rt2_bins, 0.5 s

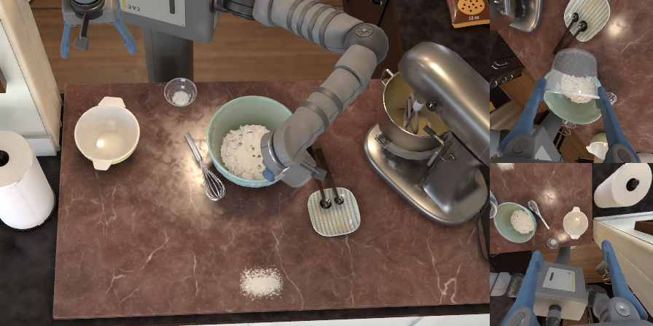R 416 0 1420, 0 0 -100, 37 -93 0, 124. L 414 436 1135, -36 3 -93, 83 -44 -34, 105. Camera 1191 450 2782, -41 -6 -91, -26 96 6

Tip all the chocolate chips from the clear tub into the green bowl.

0 128 128 128 128 128 128 0 98 105 125 192 113 103 48
